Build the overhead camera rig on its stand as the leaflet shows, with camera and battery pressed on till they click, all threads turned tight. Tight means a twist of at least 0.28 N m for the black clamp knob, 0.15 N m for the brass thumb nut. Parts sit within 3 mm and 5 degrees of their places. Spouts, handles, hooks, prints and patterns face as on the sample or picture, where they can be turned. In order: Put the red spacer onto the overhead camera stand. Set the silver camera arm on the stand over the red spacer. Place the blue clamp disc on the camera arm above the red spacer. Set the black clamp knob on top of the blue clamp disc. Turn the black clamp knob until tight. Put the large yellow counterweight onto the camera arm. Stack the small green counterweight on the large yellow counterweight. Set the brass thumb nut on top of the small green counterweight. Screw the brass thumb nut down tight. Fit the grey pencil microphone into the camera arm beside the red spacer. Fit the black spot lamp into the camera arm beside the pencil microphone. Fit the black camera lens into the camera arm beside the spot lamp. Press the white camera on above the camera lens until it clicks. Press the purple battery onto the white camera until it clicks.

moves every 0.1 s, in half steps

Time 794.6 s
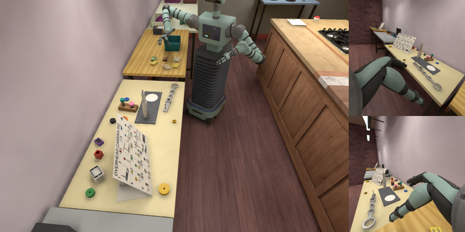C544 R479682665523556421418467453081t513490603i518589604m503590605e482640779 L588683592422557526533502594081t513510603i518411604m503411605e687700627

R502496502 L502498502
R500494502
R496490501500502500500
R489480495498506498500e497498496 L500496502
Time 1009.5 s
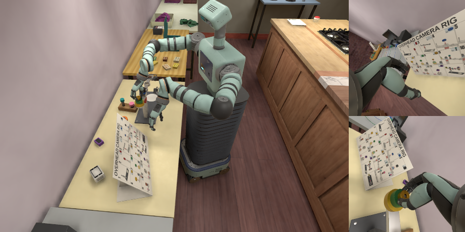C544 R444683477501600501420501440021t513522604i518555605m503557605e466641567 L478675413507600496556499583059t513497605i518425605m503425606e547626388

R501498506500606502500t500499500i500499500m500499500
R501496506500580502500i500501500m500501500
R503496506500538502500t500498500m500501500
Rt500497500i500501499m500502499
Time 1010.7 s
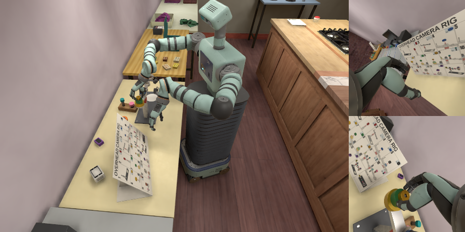C544 R445683477500600501417501444033t513517604i517562605m503562605e466639563 L478675413507600497556499583059t513497605i518425605m503425606e547626388

R501496508498396500500m500501501
R503496504498396500500t500499501
R502496502500396500500
R500496502500396500500
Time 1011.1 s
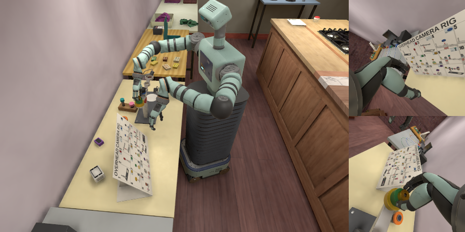C544 R445683478499600502482501402034t513516605i517562605m503563606e466646571 L478675413507600496556499583059t513497605i518425605m503425606e547626388

R500498502498396498500
R501498504498396498500
R503496504498396500500t500504500i500498501m500496500
R503496504500396500500t500506500i500496501m500494500
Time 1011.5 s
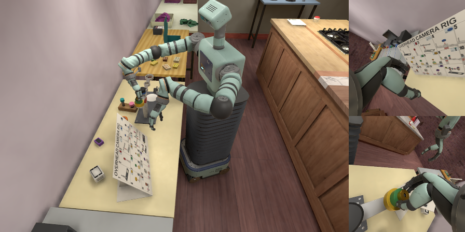C544 R444683478500600500557500418032t513517605i517562606m503561606e467649559 L478675413507600496556499583059t513497605i518425605m503425606e547626388

R502496502500402502500t500506499i500496500
R504496501498440502500t500506500i500493500m500494500
R506496503500486502500t499500500i500493500m500494500
R504496503502540502500t499500500i500496500m500494500
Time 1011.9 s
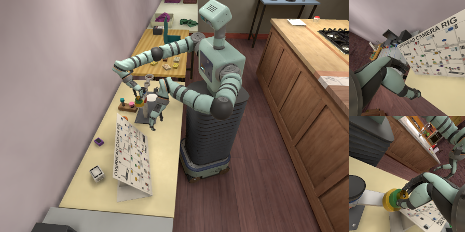C544 R444683477500600499579500439024t513518605i518556606m503555606e471645544 L478675413507600497556499583059t513497605i518425605m503425606e547625388

R503498504502584502500t499504499m501499499
R501498506500602500500t501512497i500495498m501498498
R501498504500606500500t502517496i500491497m501496498
R502498502500604500500t503519495i500488496m500492497
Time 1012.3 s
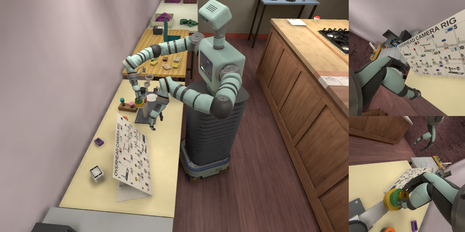C544 R444683478500600501515501401022t512521604i518556606m504556606e467649564 L478675413507600496556499583059t513497605i518425605m503425606e547626388

R502498502498604500500t503517495
R502496502498604500500i499488496
R502496502498604500500
R502498502498604500500
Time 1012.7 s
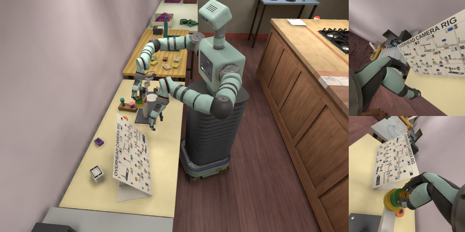C544 R444683477501600501441501419021t513522604i519556605m503556606e466642571 L478675413507600496556499583059t513497605i518425605m503425606e547626388

R502496502500606502500t501512497i499491498m501494498
R502496502500606502500t500504499i500497499m500498499
R500496502498598502500t500499500i500501500m500501500
R502496502500560502500t500499500m500501500
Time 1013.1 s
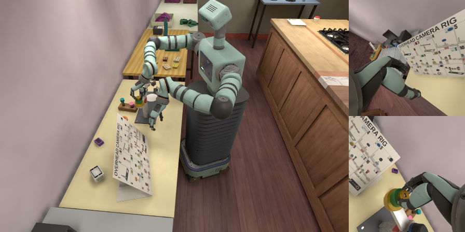C544 R444683477501600500402501479024t513521604i519557606m503558606e466633559 L478675413507600496556499583059t513497605i518425605m503425606e547625388

R503496504500522502500t500498500i500501500m500502500
Rt500498500i500502500m500502500
Rt500495500i500505500m500505500
Rt500496500i499506499
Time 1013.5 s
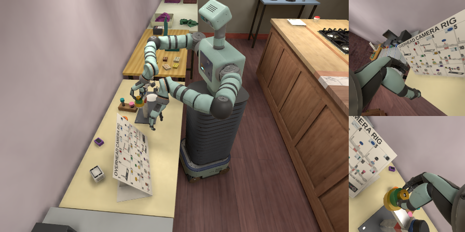C544 R444683477500600500401500483031t513518604i519561606m503562606e467632556 L478675413507600496556499583059t513497605i518425605m503425606e547625388

Ri499503499m500503499
Ri499501500
R502496502500476500500m500499499
R502496502500434500500
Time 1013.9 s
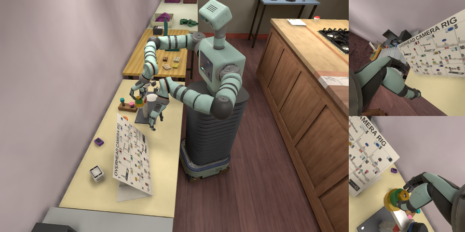C544 R444683477500600501405501469034t513516604i518563605m503563605e467633558 L478675413507600497556499583059t513497605i518425605m503425606e547626388

R503498506500406500500
R503498508500398500500
R503498506498396500500
R503498504498396500500
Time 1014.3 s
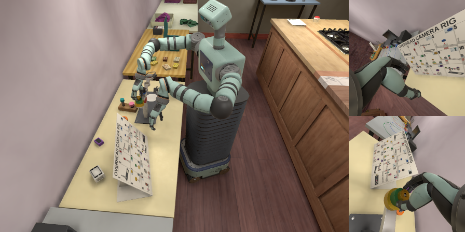C544 R445683478500600501454501411034t513516604i518563605m503562605e466641570 L478675414507600496556499583059t513497605i518425605m503425606e547626388

R502496502498396500500
R500496502500396498500
R501498504500396500500
R502496502498396500500
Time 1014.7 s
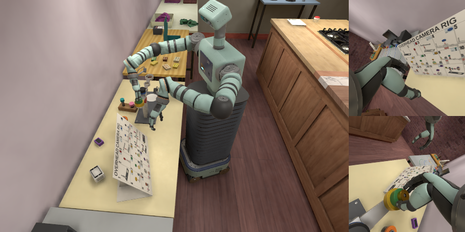C544 R444683478500600501530501405034t513516604i518563605m503562605e466647566 L478675413507600496556499583059t513497605i518425605m503425606e547626388

R502496502498396500500t500505500i500494500m501496500
R503496504500396500500
R504498503500418500500i500494500m500496500
R504496501500460502500t500504500i500494499m500496500
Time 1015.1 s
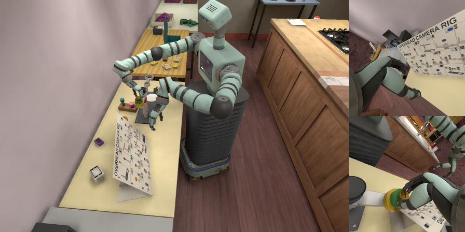C544 R444683478501600499582499443026t514519604i518557606m504558605e471644545 L478675413507600496556499583059t513497605i518425605m503425606e547625388

R503496504502514502500t499499500i500494500m500496500
R503496504502566502500t499499500i500499500m500496500
R503498506500596502500m500496501
R503498504500604502500t500504499i500496499m500501500
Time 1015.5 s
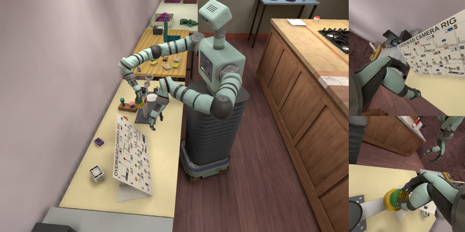C544 R445683478499600501544501410026t513518605i518556606m503556606e467647558 L478675413507600496556499583059t513497605i518425605m503425606e547625388

R500498502500604500500t501510498i500492498m500498499
R500498502498604500500t501515496i499488496m500495497
R500498502498604500500t501516496i499487496m500494498
R500498502498604500500m500494498
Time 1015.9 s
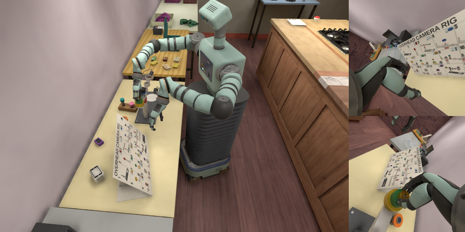C544 R445683477500600501467501406021t513522604i518554605m503557605e466643571 L478675413507600497556499583059t513497605i518425605m503425606e547626388

R500498502498604500500
R501496504498604500500
R501496504500606502500t501507498i499494498m500497499
R501498504500606502500t500499500i500499500m500499500
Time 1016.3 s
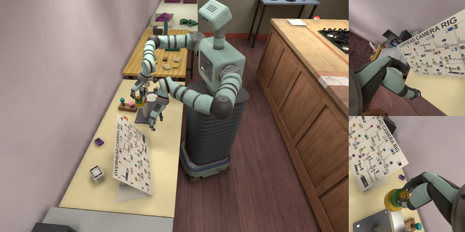C544 R444683477501600500410501457022t513522604i518555606m503557605e466634564 L478675413507600496556499583059t513497605i518425605m503425606e547626388

R501496504500582502500t500498500i500501500m500501500
R501496506500538502500t500498500i500501500m500501500
R501496506500510502500t500498500i500501500m500502500
Rt500497500i500502500m500502500
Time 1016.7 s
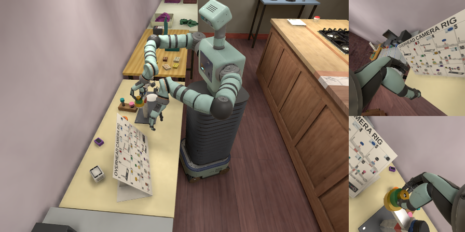C544 R444683477500600500402500483026t513520604i519558606m503559606e467630556 L478675413507600496556499583059t513497605i518425605m503425606e547625388

Rt500496500i499503499m500503499
Rt500498500m500503500
Rm500502500
R504498501500476500500i500503500
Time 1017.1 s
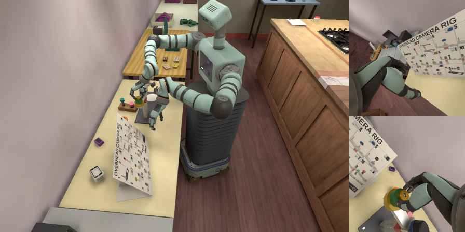C544 R444683477500600500402500480032t513517604i518560605m503562605e467630556 L478675413507600496556499583059t513497605i518425605m503425606e547626388

R504498503500436500500t500499501
R503498506500408500500
R501496508500396500500m501500500
R501496506498396500500
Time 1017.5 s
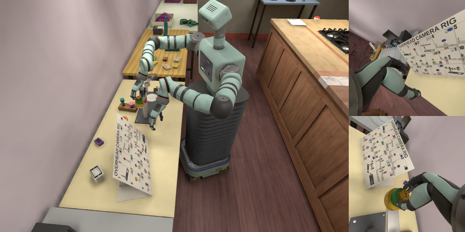C544 R445683478500600502437501422034t513516605i518563605m503562605e466637568 L478675414507600496556499583059t513497605i518425605m503425606e547626388

R501496504498396500500
R500496502498396500500
R500498502498396498500
R501498504500396498500
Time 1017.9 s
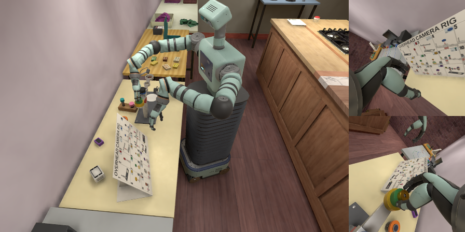C544 R444683478500600501511501401034t513516605i518563605m504562605e466645569 L478675413507600496556499583059t513497605i518425605m503425606e547626388

R503496504500396500500
R502496502498396500500t500506500i500496500m500495500
R502496502498396500500
R504496501500420502500t500506500i500496500m500495500
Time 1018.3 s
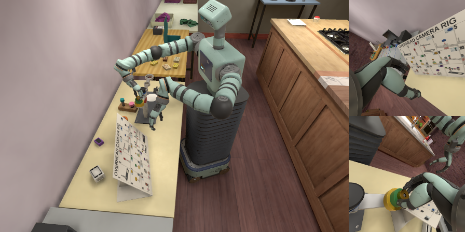C544 R444683478501600499577499436026t513520605i518559605m504558605e469645550 L478675413507600496556499583059t513497605i518425605m503425606e547626388

R506496501500462502500t500506500i500496500m500495500
R504498503502514502500t499501499i500496500m500495500e497516510
R503498504502564502500i500496500m500495500
R503496504502594502500i500496500m500499499
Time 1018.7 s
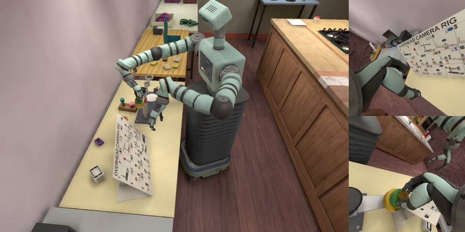C544 R444683478500600500561500421024t512519605i518556605m504555606e469647551 L478675413507600496556499583059t513497605i518425605m503425606e547626388

R503496504500604502500t501507499i499499500m500498499
R503498504498606500500t502513498i499495499m500495498
R502498502498606500500t502518496i499491497m500492497
R502498502498604500500t502518495i500489496e497476537
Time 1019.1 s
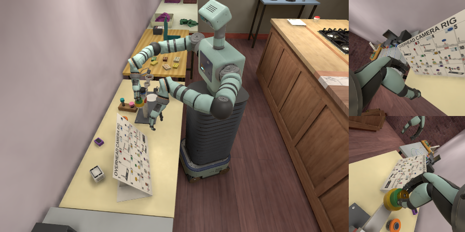C544 R444683477500600501486501401022t512522605i518556605m503556606e466647569 L478675413507600496556499583059t513497605i518425605m503425606e547626388

R502498502498604500500t502517495
R502496502498604500500i499490497m500491497
R502496502498604500500
R502498502500606502500t501508499i499495499m500495499
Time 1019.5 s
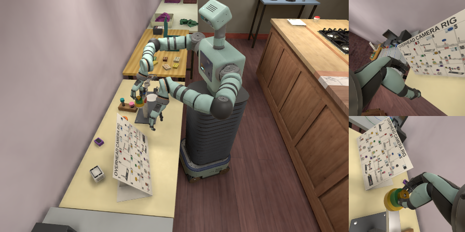C544 R444683477501600500420501440021t512522604i518556605m503557606e466640568 L478675413507600496556499583059t513497605i518425605m503425606e547625388

R500498502500606502500t500499500i501499500m501500500
R500496502500582502500i501500500m501501500
R503496504500538502500t501499500i500501500m500501500
R503496506500510502500t501498500i500503500m500501500
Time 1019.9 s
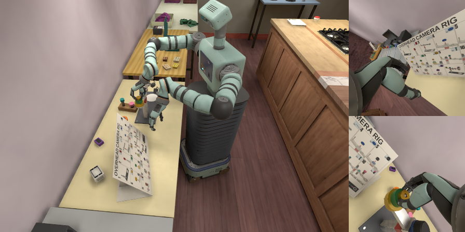C544 R444683477501600500402501483025t511520605i519557605m504559607e467634557 L478675413507600497556499583059t513497605i518425605m503425606e547625388

Rt500497500i500503500m500502499
Rt501496500i499506500m500505499
Ri499504500m500504499
Ri499502500m500502500
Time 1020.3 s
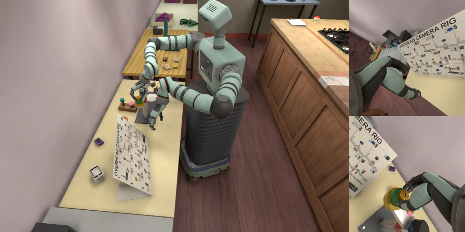C544 R444683477500600501401500483033t512517605i518563605m504563605e467633556 L478675413507600496556499583059t513497605i518425605m503425606e547625388

R502496502500492500500
R501496504500480500500
R501498508500456500500
R503498506500426500500
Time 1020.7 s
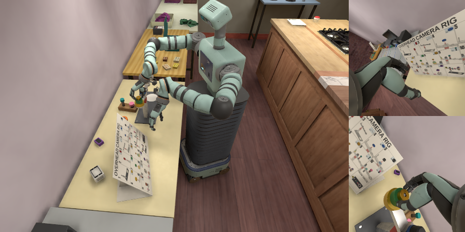C544 R444683477500600501409501459034t512516605i518562605m504563606e466636561 L478675413507600496556499583059t513497605i518425605m503425606e547625388

R503496506498408500500
R501498504498402500500
R501498504500402500500
R500496502500402498500
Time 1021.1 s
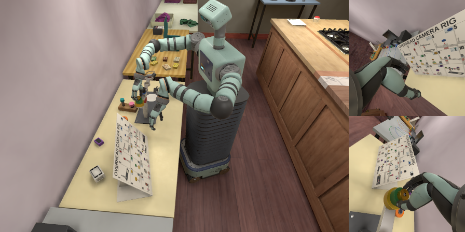C544 R444683478500600502461501408034t512516605i518562605m504563606e466643571 L478675413507600496556499583059t513497605i518425605m503425606e547625388

R502496502498402498500
R502498502498402500500
R500498502498402500500
R502498502500402500500
